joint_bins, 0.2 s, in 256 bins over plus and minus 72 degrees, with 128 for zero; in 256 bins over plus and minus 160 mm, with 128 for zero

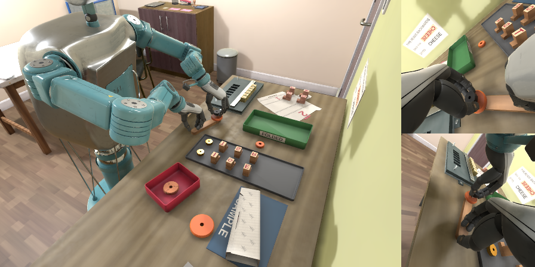R joints 97 22 -109 122 -144 62 -102, 420 19 30, 1 1 -100, 76 64 2, 19, tips 15 30 124, 24 64 126, 7 64 126. L joints 64 35 -67 122 28 -94 71, 497 119 49, 0 0 -100, -100 0 0, 19, tips 15 -30 124, 24 -63 125, 6 -65 125. Torso joints 219. Base. Camera 654 -723 623, -21 75 -63, 97 24 -3

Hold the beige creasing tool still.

128 128 128 128 128 128 128 59 128 128 128 128 128 128 128 128 128 128 128 128 128 128 128 128 11 128 128 128 128 128 128 128 128 128 128 128 128 128
